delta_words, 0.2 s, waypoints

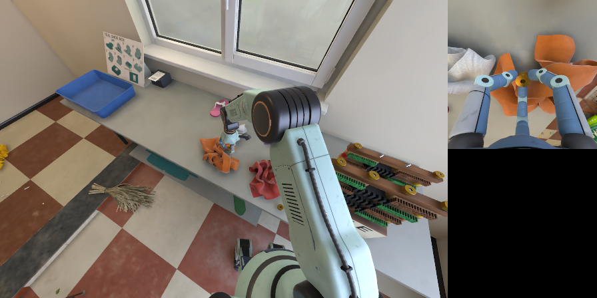R 30 707 470, 0 100 0, -68 0 -73, 22, tips 0 -18 147, 16 10 147, -17 10 147. Base. Camera 774, 0 84 55, 100 0 0

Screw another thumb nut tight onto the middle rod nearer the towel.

R right 23 up 55 near 7 cw 1 close 15t500511496i487492494m513492494 B500500500
